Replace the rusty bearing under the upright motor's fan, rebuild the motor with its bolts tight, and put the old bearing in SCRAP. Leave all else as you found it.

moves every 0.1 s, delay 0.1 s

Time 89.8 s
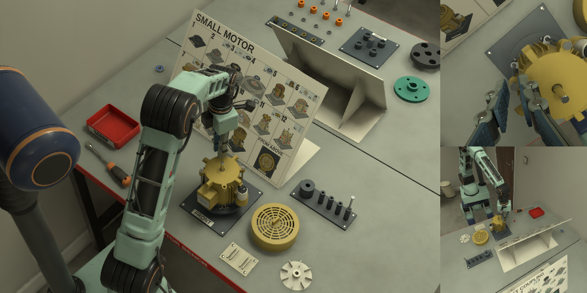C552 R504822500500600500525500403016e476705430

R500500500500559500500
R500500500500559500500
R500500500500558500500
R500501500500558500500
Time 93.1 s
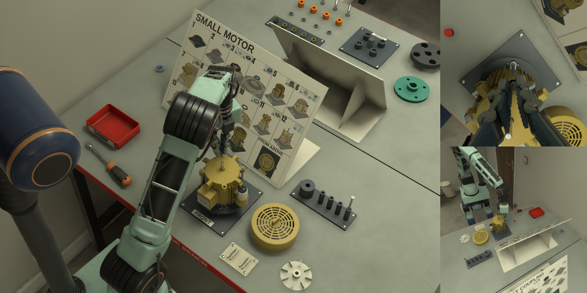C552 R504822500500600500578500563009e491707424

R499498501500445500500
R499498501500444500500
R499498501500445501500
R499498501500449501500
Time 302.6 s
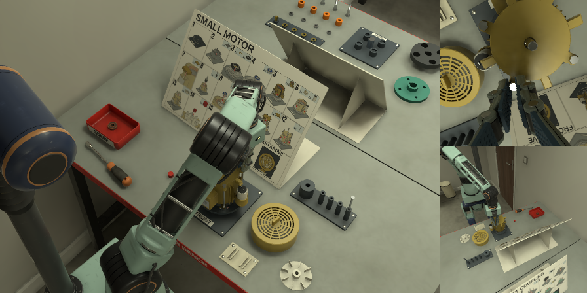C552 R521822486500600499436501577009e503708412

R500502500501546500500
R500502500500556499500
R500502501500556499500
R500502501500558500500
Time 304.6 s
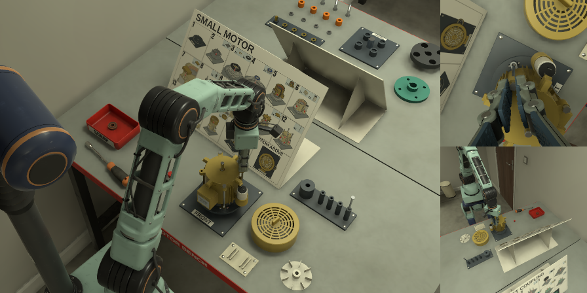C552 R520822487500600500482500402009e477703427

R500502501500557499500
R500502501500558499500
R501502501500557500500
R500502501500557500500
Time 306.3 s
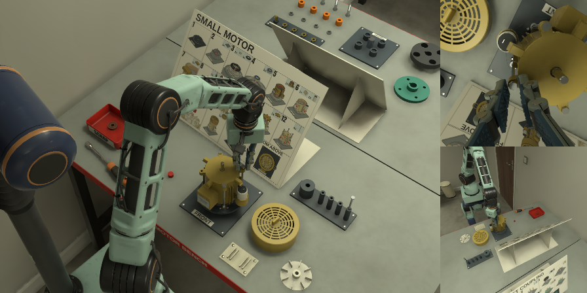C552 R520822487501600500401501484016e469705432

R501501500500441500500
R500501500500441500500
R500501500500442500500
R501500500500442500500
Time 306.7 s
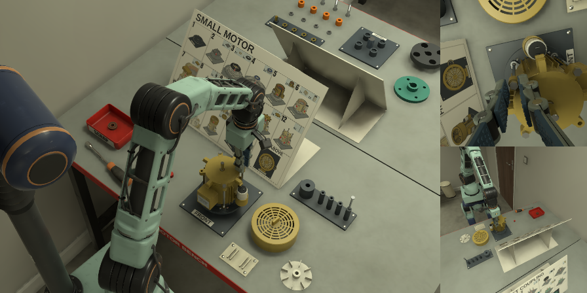C552 R520822487500600500459500409016e476703428

R501500500500441500500
R501500500500441500500
R500500500500442500500
R499500500500441500500
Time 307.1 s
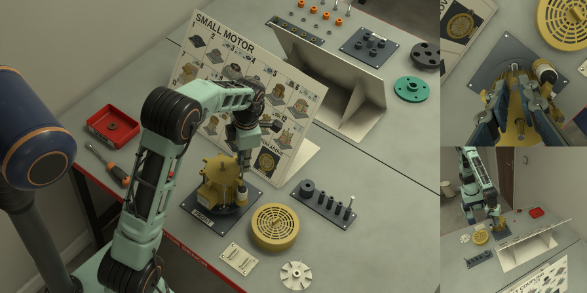C552 R521823487500600500534500406016e479703425

R500500500500442500500
R500500500499441500500
R500500500499442500500
R500500500500442500500
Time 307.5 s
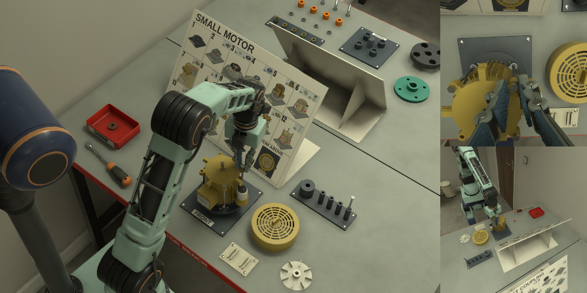C552 R520823487500600500594500466016e484703422

R500500500500443501500
R500500500500442501500
R500500500500442500500
R500500500500441500500
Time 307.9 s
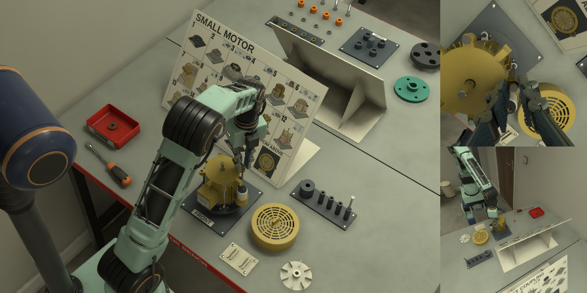C552 R521823487499600500587501549016e490704419

R500500500500442500500
R501500500500442500500
R500500500500441500500
R500499500500443500500e517505491
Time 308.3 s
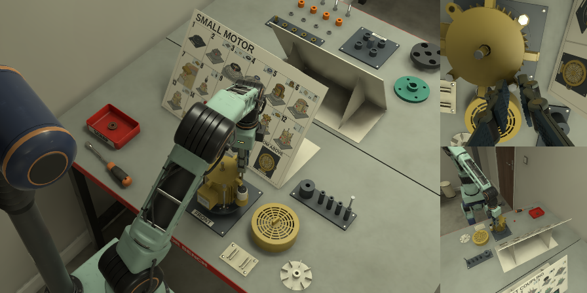C552 R521823487500600500519500598016e495705416

R500500500500445500484
R500500500500466500500
R500500500500488500500
hold
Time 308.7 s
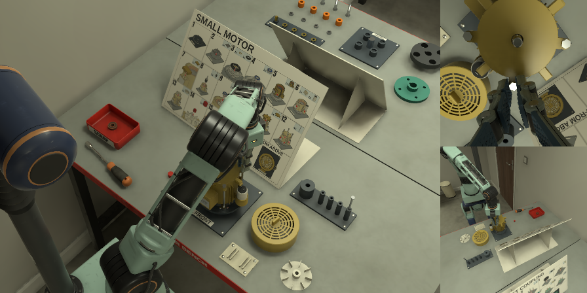C552 R521822486500600500457500590010e501707413

hold
hold
hold
hold
R499500501500524500500
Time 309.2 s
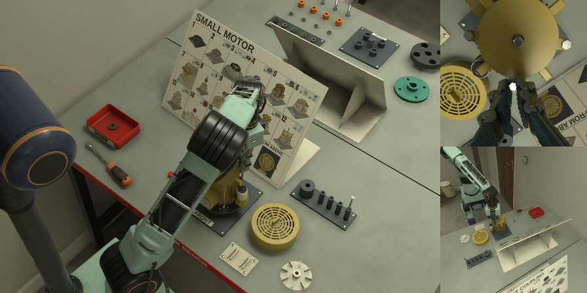C552 R521822486500600500457500590009e501707413

R499500501500548500500
R499500501500558500500
R499500501501559500500
R499500501501558500500
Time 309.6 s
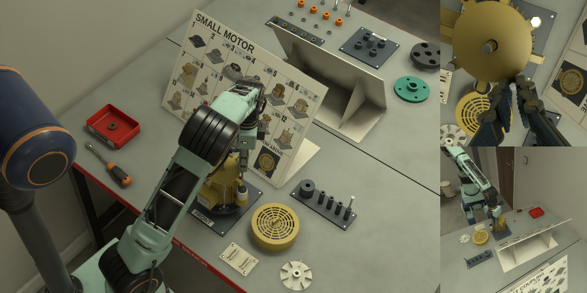C552 R521822486500600499523501597009e497705415

R499500501500558500500
R499500502500559500500
R499500502500558500500
R500500502500558500500
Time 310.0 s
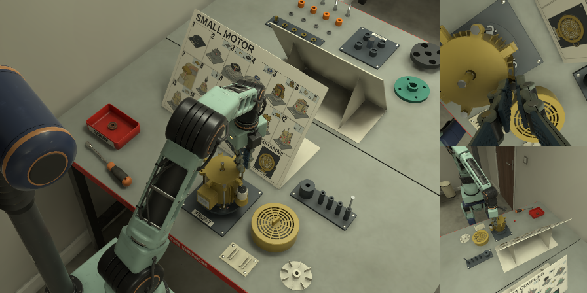C552 R521822486500600500589501545009e491704418

R500500502500558500500
R500500502500559499500
R500499502500558499500
R500499502501558500500
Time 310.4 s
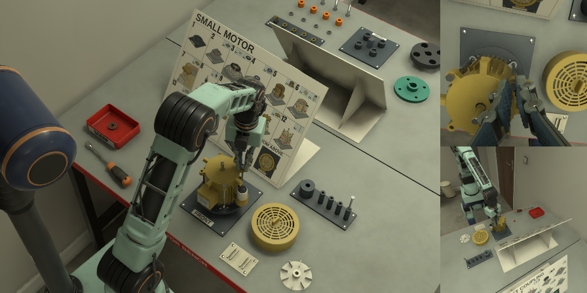C552 R520823486500600499587500450009e485703422

R500499502501558500500
R501499502500558499500
R501499502500559499500
R501499501501559499500
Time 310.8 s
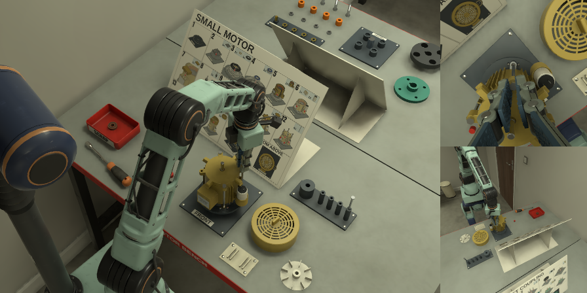C552 R520822487500600499530499405009e481703425

R501499501501560499500
R501499501500560499500
R501499501500559499500
R501499501500558499500
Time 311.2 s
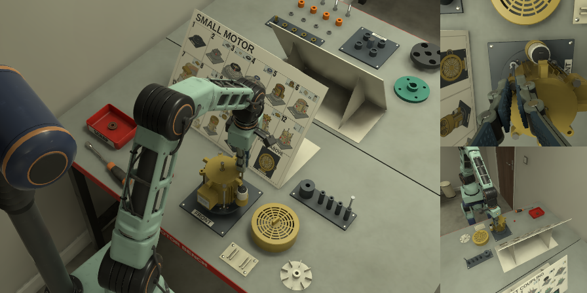C552 R520822487500600500446500416009e476703428

R501499501501559499500
R501499500501559499500
R501499500500555500510
R500499500500534500507
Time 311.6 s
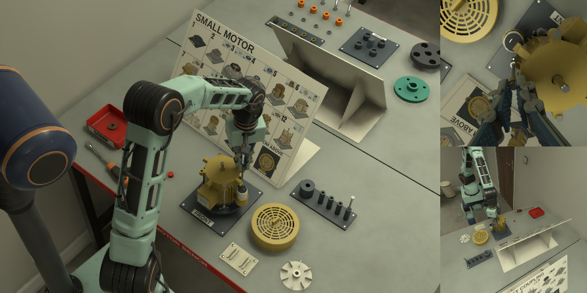C552 R520822487500600500401500488009e471704431

R500500500500512499500
hold
hold
hold
hold
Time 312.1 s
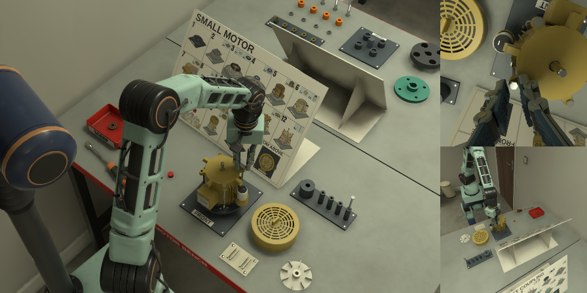C552 R521822487501600500400501508016e469704432

R500500500500475500500
R500500500500451500500
R501500499500442500500
R500500500499441500500
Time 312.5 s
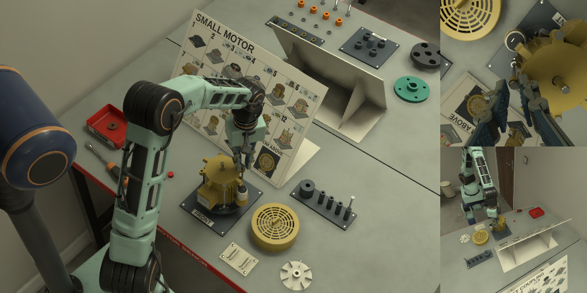C552 R521822487501600500408501462016e471704431

R499499500499443500500
R500499500500442501500
R500500500500442501500
R500500500500441500500
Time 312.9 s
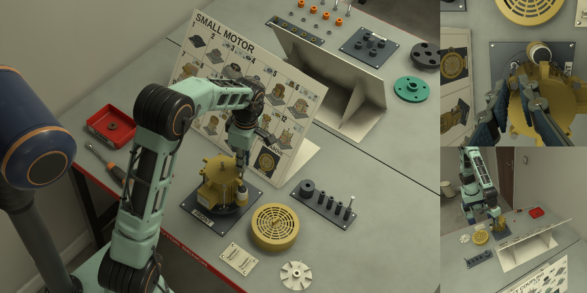C552 R521822487500600500469500405016e476703427

R500500501500443500500
R500500500500442500500
R500500500500442500500
R500500500499441500500
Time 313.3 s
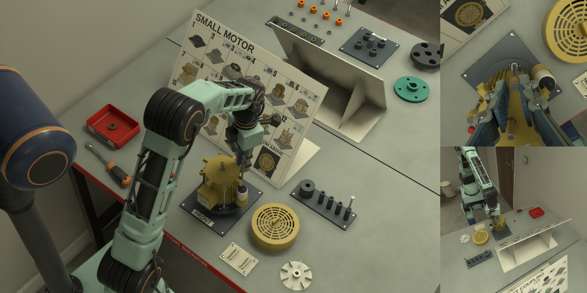C552 R520822487500600500561500421016e482703423

R500500500499441500500
R500501500500442501500
R500500499500441501500
R500500499500442500500
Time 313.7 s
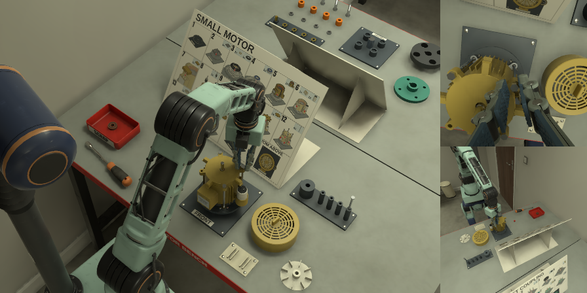C552 R520822487500600500600500496016e487703421

R500500500500441500500
R500500501500442500500
R500500501500442500500
R500500500500443500500
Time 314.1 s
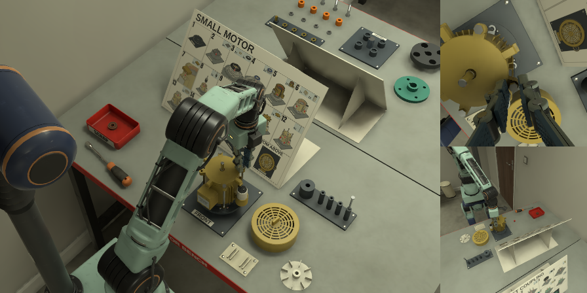C552 R520822487500600500574500567016e491704418

R500500500500442500500
R500500500500441500500
R500500500500442500500
R500500500500445500484
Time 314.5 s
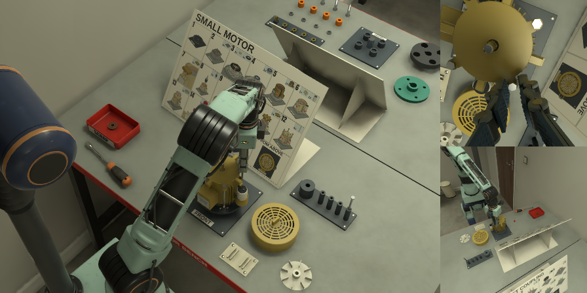C552 R520822487500600500497500600016e497705415

R500500500500466500500
R500500500500488500500
hold
hold
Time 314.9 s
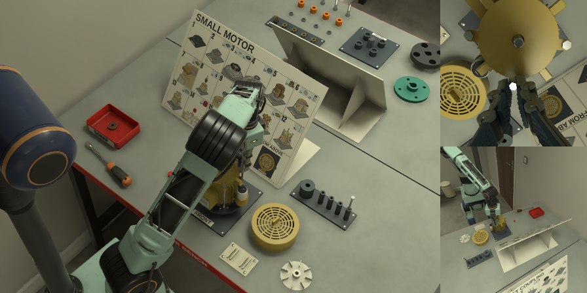C552 R521822486500600500457500590009e501706413

hold
hold
hold
R500500501500524500500
R500500501500549500500
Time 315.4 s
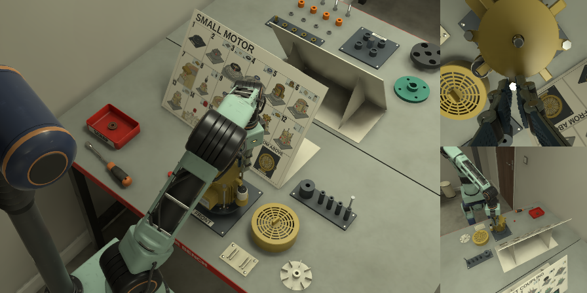C552 R521822486500600500460500592009e501706413

R499500501500558500500
R499500501500558500500
R499500501500559500500
R499500501500559500500
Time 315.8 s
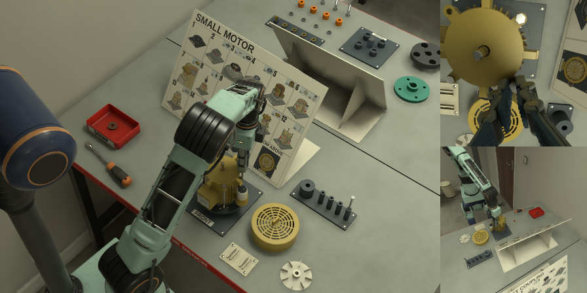C552 R521822486499600499543501590009e495705416

R500500501500559500500
R500500501500559500500
R500500502500560499500
R500500502500558499500
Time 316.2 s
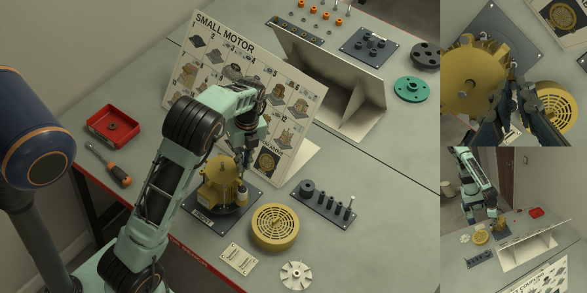C552 R521823486499600499597501524009e490704419

R500500502501557499500
R500499502501559500500
R500499502501559500500
R500499502500559500500
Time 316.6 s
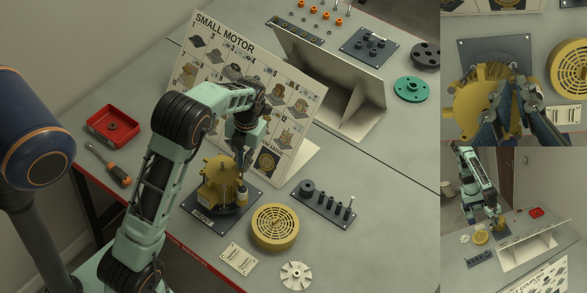C552 R520822486500600500575500434009e483703423

R500499502500559499500
R501499501501558499500
R501499501501558499500
R501499501500558500500
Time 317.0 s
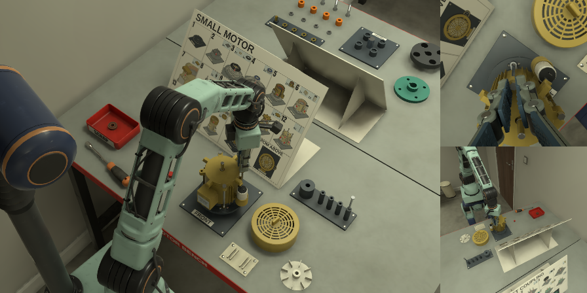C552 R520822487500600500508500400009e479703425

R501499501500558500500
R501499501500559499500
R501499501500558499500
R500499501500558499500
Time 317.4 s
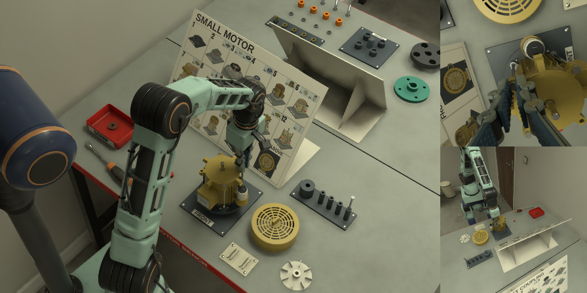C552 R520822487500600500422500437009e473704430

R500499501500559499500
R500499501500553499510
R500499501500534499507
hold
